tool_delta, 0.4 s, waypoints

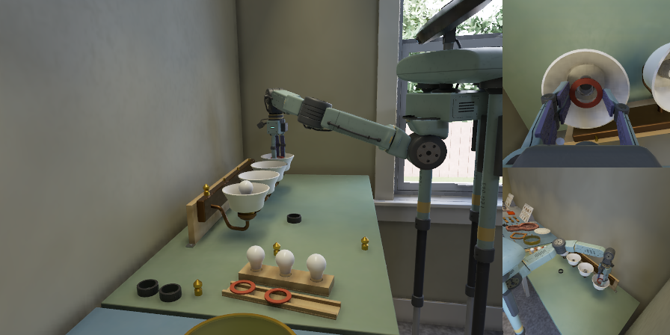R 98 297 1626, 0 100 -1, -43 0 -90, 56. Base. Camera 454, -1 21 98, 100 5 0

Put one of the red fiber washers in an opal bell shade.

R499500508501499500495 B500500500
